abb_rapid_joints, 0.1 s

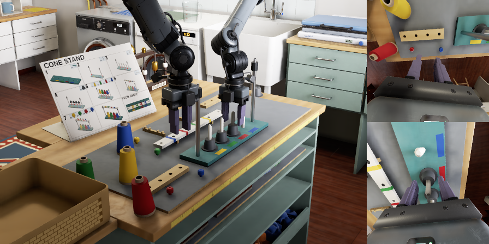R joints 51 15 -117 94 -54 -40 76, 223 -48 79, 1 0 -100, -100 0 -1, 51. L joints 61 73 -122 128 -40 -40 -66, 181 318 185, 0 0 -100, -25 -97 0, 33. Torso joints 712. Base. Camera -615 1397 742, 55 -75 -37, -81 -59 -1
T_ROB_R: MoveAbsJ [51.4,14.6,-116.8,94.3,-54.2,-40.0,75.8], vmax, fine, tool0;
T_ROB_R: g_MoveTo 51.2;
T_ROB_L: MoveAbsJ [60.8,73.0,-121.6,128.2,-40.2,-39.7,-65.9], vmax, fine, tool0;
T_ROB_L: g_MoveTo 33.2;
Set_torso [711.7];
Set_base [0.0,0.0,0.0];

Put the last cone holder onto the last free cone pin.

T_ROB_R: MoveAbsJ [55.2,16.2,-114.0,103.0,-63.0,-40.3,84.9], vmax, fine, tool0;
T_ROB_R: g_MoveTo 56.2;
T_ROB_L: MoveAbsJ [60.7,72.9,-121.7,128.1,-40.0,-39.7,-65.9], vmax, fine, tool0;
Set_base [-0.1,-0.2,0.0];
